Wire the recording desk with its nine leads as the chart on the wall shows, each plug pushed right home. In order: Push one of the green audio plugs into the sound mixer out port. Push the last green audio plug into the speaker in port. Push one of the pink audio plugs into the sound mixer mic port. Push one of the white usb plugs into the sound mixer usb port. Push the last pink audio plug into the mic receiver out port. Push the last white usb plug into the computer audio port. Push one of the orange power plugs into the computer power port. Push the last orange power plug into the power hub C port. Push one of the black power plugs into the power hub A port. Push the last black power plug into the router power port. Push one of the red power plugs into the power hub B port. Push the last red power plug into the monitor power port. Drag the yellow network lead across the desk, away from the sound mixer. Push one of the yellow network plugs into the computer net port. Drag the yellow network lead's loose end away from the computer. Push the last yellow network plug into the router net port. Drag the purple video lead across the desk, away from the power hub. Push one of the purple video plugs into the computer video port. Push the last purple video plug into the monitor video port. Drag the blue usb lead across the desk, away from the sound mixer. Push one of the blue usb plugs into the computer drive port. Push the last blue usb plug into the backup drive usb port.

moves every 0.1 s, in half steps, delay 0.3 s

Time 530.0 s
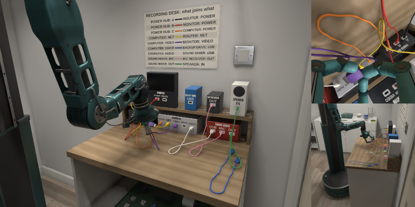C515 R488582471510569572482430570014t500480637i507504631m483510637e452539382

R496492500492468479500
R497492501491468480500
R497494498489468479500
R499494497487468478500
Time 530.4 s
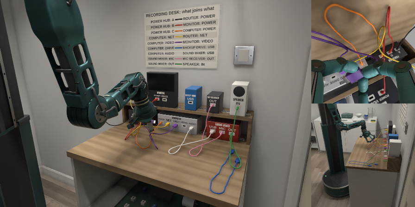C515 R488581471504572570459437566014t500480637i507504631m483510637e452539383

R500494496487468478500
R500492496487470478500
R502492492487470478500
R504494493486472480500
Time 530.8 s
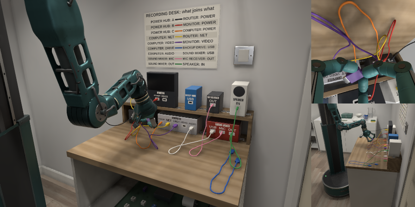C515 R487579471499577564436450559014t500480637i507504631m483510637e452539384

R503496495491482488500
hold
hold
hold
